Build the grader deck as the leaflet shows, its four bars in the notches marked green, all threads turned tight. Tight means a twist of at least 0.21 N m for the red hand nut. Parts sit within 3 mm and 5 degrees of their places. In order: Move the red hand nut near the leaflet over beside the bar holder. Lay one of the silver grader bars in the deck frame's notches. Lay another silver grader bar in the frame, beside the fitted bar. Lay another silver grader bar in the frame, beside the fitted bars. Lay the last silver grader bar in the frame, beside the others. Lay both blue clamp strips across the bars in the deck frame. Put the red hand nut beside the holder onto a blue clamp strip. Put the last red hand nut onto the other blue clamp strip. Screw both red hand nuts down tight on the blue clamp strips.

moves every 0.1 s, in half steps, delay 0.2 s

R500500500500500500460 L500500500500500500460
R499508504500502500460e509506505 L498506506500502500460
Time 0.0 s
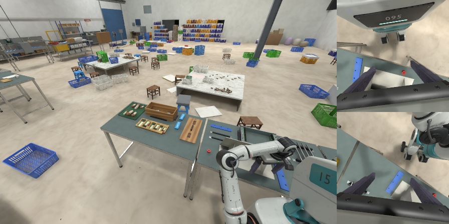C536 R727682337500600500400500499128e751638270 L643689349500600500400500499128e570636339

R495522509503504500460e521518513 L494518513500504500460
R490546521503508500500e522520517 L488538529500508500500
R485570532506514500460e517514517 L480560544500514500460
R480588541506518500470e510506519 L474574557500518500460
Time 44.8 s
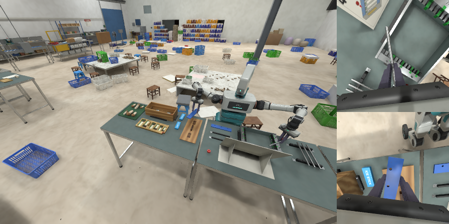C536 R578720550490599489576500435049e590671631 L750724437503600500475500597011e805668484

L407524533501560498500
L416540530500552500500e450496472
L441540522499536502500
L465530512500522503500
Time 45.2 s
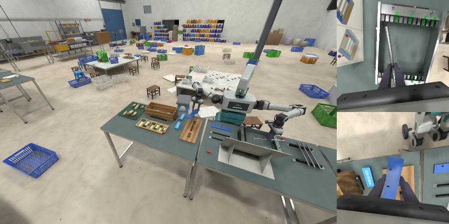C536 R578720551490599489576500435049e590671631 L729726445504600499522500598011e794665477

L485516505502510501500
hold
hold
hold
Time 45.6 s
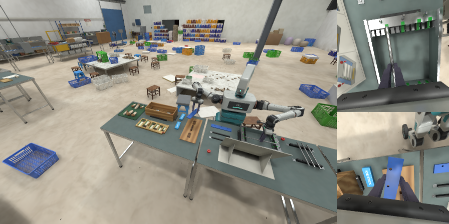C536 R578720550490599489576500435049e590670631 L719733448504600499540500592011e788665474

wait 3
L501510498
L503518500
L503518500
L500514500499500502500
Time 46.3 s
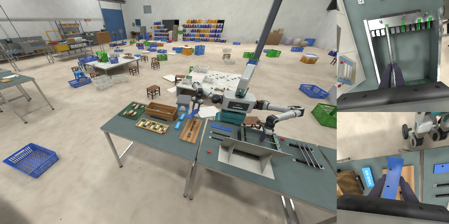C536 R578720551490599489576500435049e590670631 L719734448504600499540500592011e788666474

L497510500
L497508500
L499508502502500501500
L499510502502500504500
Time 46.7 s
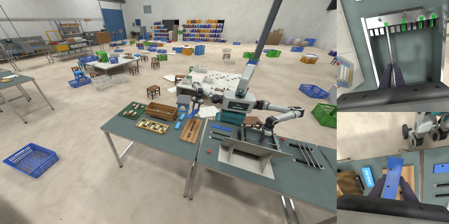C536 R578720550490599489576500435049e590670631 L720737448503600498540501592011e789667474

L500512500502500504500
L500510500502500504500
hold
hold
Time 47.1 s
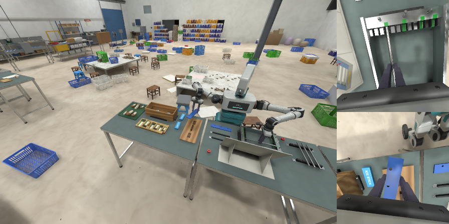C536 R578720550490599489576500435049e590670631 L719739448501600499540500592011e790669474

hold
L501500498500500500510
L501500498500500500507
hold
hold
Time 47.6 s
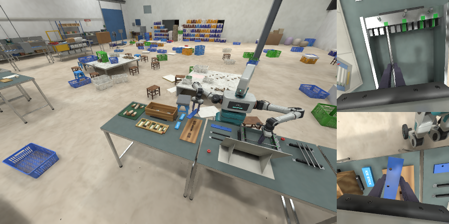C536 R578720550490599489576500435049e590670631 L719740448500600500540500592011e790669474

hold
hold
L500492500
L500476500
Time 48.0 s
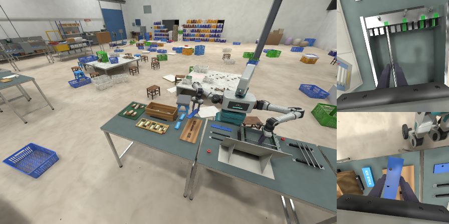C536 R578720550490599489576500435049e590670631 L719740448500600500540500592018e790669474

L514456496500492500500
L536438486500480500500
L565442474500464500510e539484529
L590462467500450500500e552494535
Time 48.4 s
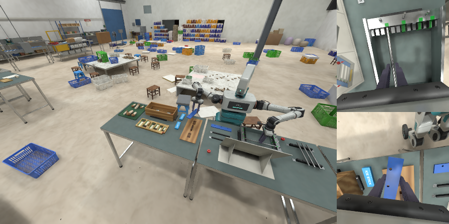C536 R578720550490599489576500435049e590670631 L720735448500600499538501593018e791668475

L607482460501440498500
L613492459501438498500
L612496457500438500500
L611498459500436500500
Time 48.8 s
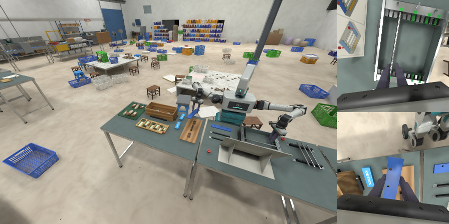C536 R578720551490599489576500435049e590670631 L739726441500600500504500600023e801667482

L611500459500438497500
L611502459500438497500e527510524
L609506457498438499500
L609516457498438499500
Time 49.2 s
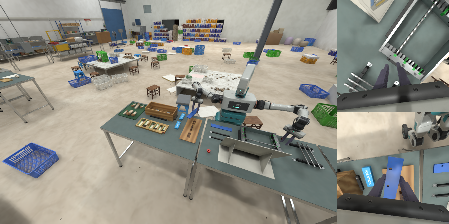C536 R578720550490599489576500435049e590670631 L763725432499600500458499591028e811672488

L607528460500442497500
L600538462498446499500
L580538469498456499500
L554528478498470499500
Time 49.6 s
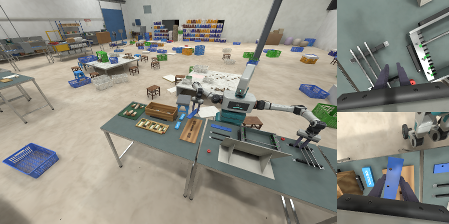C536 R578720551490599489576500435049e590670631 L784728425499600500425499566028e815675491

L529514485498482499500
L511506494
hold
hold
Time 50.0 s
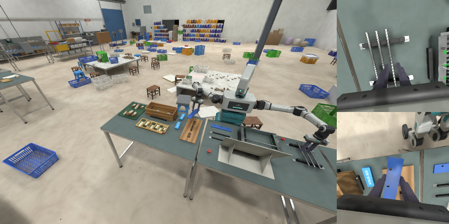C536 R578720550490599489576500435049e590670631 L800735419499600500408499540028e816678491

hold
hold
hold
hold
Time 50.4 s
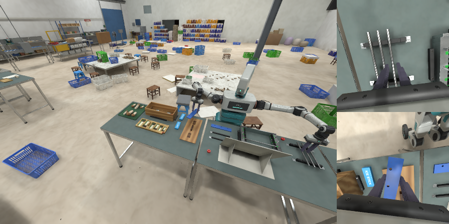C536 R578720550490599489576500435049e590670631 L800735418500600500408500540028e816678491

L500514500
L500530500
L501536498501500498500
L500532500
L498518499
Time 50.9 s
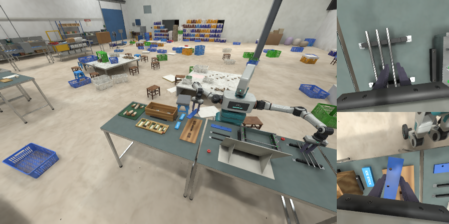C536 R578720550490599489576500435049e590670631 L800739418500600500408500540028e816679492

L500506500
hold
L500500500500500500472
hold
hold
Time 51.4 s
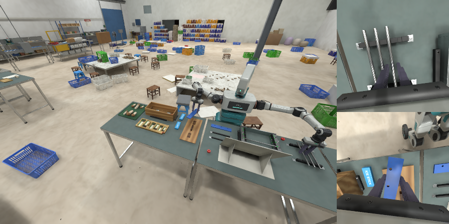C536 R578720550490599489576500435049e590670631 L800742418501600500408500540028e816680491

hold
hold
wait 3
L500482500e497488500
L497458503500502500500
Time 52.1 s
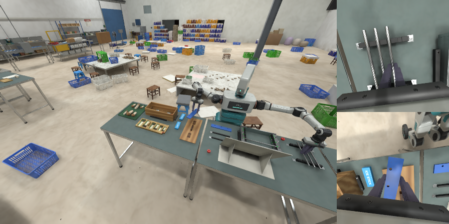C536 R578720550490599489576500435049e590670631 L800742418501600500408500540011e816680491

L482426511500512500500
L462412522500524500500
L430430540500542500500
L404462554503556500500
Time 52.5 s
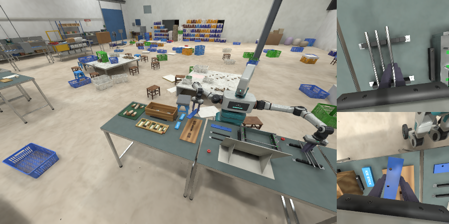C536 R578720550490599489576500435049e590670631 L798734419500600500410500543011e816677492

L393488561503564500500e497488500
L389498563503566500500
L388500564503568500500
L387502566503568500500
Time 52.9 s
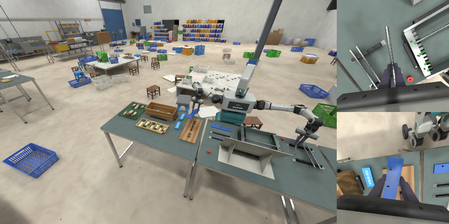C536 R578720550490599489576500435049e590670631 L780724430502600500433501574011e816674493

L388502564503566500500e472478478
L388502564503566500500e464472474
L387500566503568500500e455470469
L388504564502568501500e447472467
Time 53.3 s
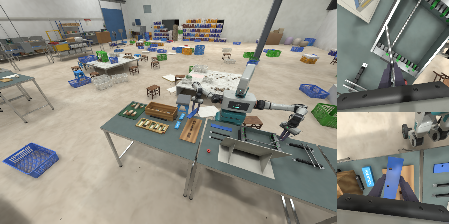C536 R578720550490599489576500435049e590670631 L759724442503600500471501596011e812670489

L396518558502562501500
L410534551502552501500
L443542532502532501500
L475542513502514501500
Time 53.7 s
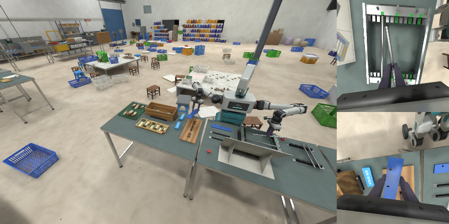C536 R578720551490599489576500435049e590671631 L735724455504600498520501598011e801664482

L493528502
hold
hold
hold
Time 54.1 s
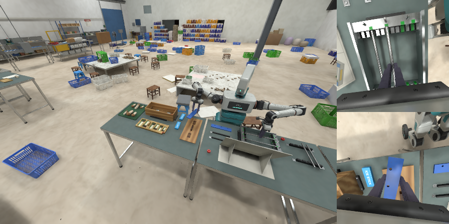C536 R578720550490599489576500435049e590671631 L725733461504600498540500592011e796666478

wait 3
L500508500
L500516500
L500518500502500501500
L500514500
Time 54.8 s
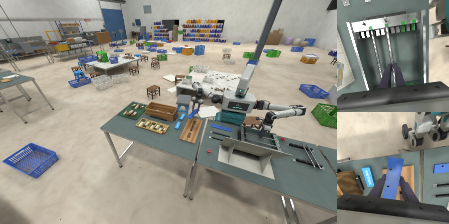C536 R578720550490599489576500435049e590671631 L725734461504600498540500592011e796666478

L500510500
L497508500
L497510500500500503500
L499510502502500504500
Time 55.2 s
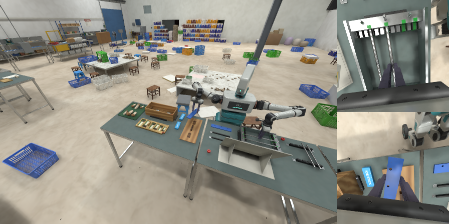C536 R578720550490599489576500435049e590671631 L725737461503600499540500592011e796668478

L502510501502500504500
L501508498502500504500
L501506498
L500502500
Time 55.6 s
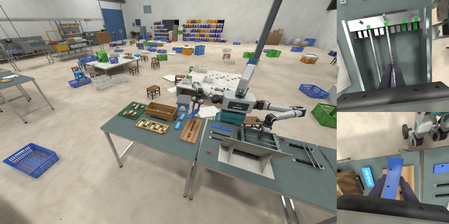C536 R578720550490599489576500435049e590671631 L725739461500600500540500592011e797669478

hold
hold
L499500502500500500510
L500500500500500500507
L500500500
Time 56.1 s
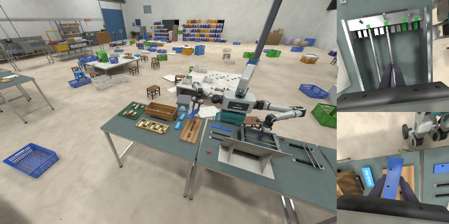C536 R578720550490599489576500435049e590671631 L725740461500600500540500592011e798670478

hold
L500490500e500490503
L500472500e500484506
L516452490500492500510e512484513
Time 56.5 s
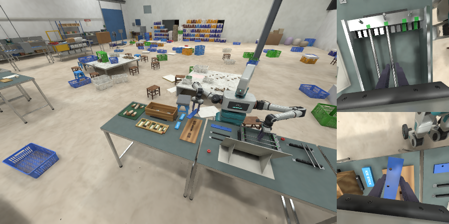C536 R578720550490599489576500435049e590671631 L725740461500600500540500592021e798670478

L545438476500476500500e529490525
L574444458500460500500e545500534
L597464447500448500500e552514538
L609484439500442500500e552522538
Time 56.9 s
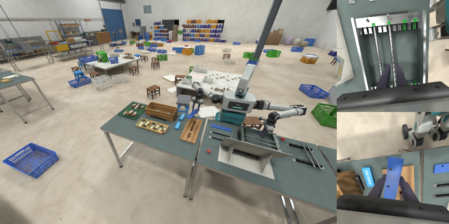C536 R578720550490599489576500435049e590670631 L729730458500600500532500595019e801667481

L613496437501438498500
L612498439501438498500
L612500436498438499500
L612502436497440497500
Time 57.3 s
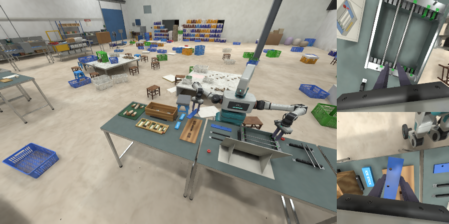C536 R578720550490599489576500435049e590670631 L752725446499600501491499600028e812671489

L613502437500440497500
L613506437500438497500e505504504
L612514436500438497500e498498499
L608524438497442497500e495500493
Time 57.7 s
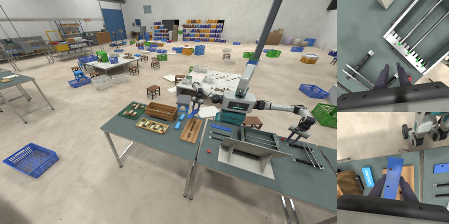C536 R578720550490599489576500435049e590670631 L776725433499600501448499585028e817676493

L602538441498444496500
L586540450498454496500
L559532464498468499500
L533518478498482499500
